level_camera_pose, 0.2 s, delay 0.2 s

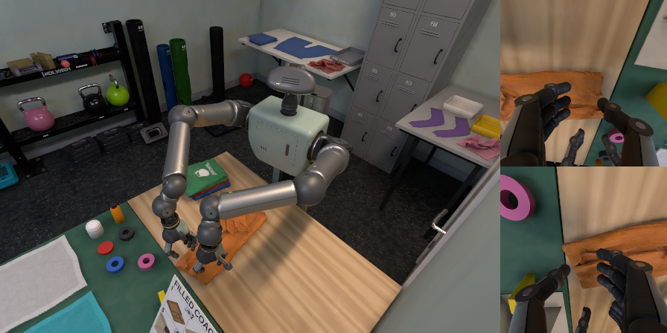R -221 936 586, 14 99 -6, 68 -5 73, 40, tips 0 -30 145, 23 28 147, 0 28 147, -23 28 147. L -117 929 526, -9 99 13, -69 3 -72, 40, tips 0 30 145, 23 -28 147, 0 -28 146, -23 -28 146. Base. Camera 1824, 2 66 75, 100 -3 0
R445734396514599494568495573040t500500500i500500500m500500500r500500500 L471732382491599513431503428040t500500500i500500500m500500500r500500500 B500500500

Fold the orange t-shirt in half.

R445736395514599497557495582040 L466735380491599513442505419040
